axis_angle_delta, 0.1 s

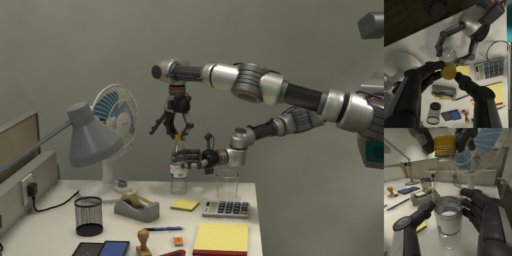R 727 217 112, 60 80 0, 80 -60 1, 50, tips 0 -34 144, 23 34 146, 0 34 146, -23 33 146. L 732 227 216, 0 0 -100, -100 7 0, 21, tips 0 21 144, 23 -15 146, 0 -18 146, -23 -96 135. Base. Camera -126 1886 670, 42 -88 -22, -90 -43 -1

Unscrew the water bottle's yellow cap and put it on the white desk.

right position: 0.0 0.0 -0.4; rotation: -0.05 0.98 0.21 0.4; gripper: 3.6; thumb: 0.0 2.1 -0.5; index: 0.0 -1.4 -0.2; middle: 0.0 -1.4 -0.3; ring: 0.0 -1.3 -0.3
left position: 0.1 0.2 0.0; rotation: -0.39 0.65 -0.65 0.1; gripper: 0.6; thumb: 0.0 -2.5 -1.1; index: 0.0 2.0 -0.8; middle: 0.0 2.1 -0.8; ring: 0.0 0.7 0.5
base: 0.0 0.0 0.0
